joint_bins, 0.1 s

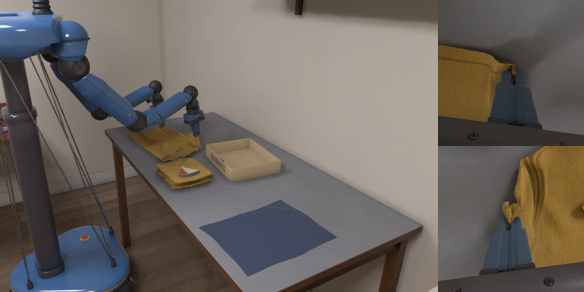R joints -10 36 75 -1 -103 -86, 654 -114 862, 14 2 -99, -99 -10 -14, 4. L joints -4 24 90 -1 -106 -81, 594 185 835, 13 1 -99, 99 9 13, 3. Torso joints 616. Base. Camera -212 -1727 1553, 49 78 -38, 85 -53 1

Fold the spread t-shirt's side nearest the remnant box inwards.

127 121 143 127 124 128 0 128 124 136 128 129 128 0 128 128 128 128
